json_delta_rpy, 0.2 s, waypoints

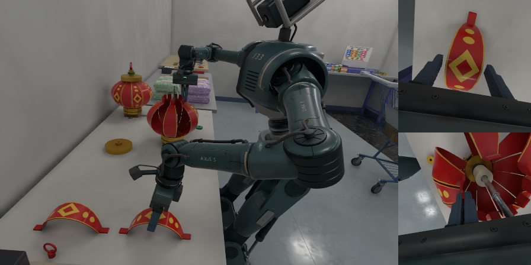R 368 -201 1001, 0 1 -100, 100 -2 0, 2. L 407 372 833, 25 -1 -97, -4 -100 0, 76. Base. Camera 322 871 1319, -3 -91 -41, -100 0 8

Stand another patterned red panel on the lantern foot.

{"right": {"position": {"x": 0.0, "y": 0.2, "z": 0.1}, "rotation": {"roll": -0.3, "pitch": -0.1, "yaw": 0.0}, "grip": 0.00}, "left": {"position": {"x": 0.0, "y": 0.1, "z": 0.3}, "rotation": {"roll": -0.3, "pitch": -0.5, "yaw": 0.1}}, "base": {"forward": 0.1, "left": -0.4, "turn_left": 0.0}}
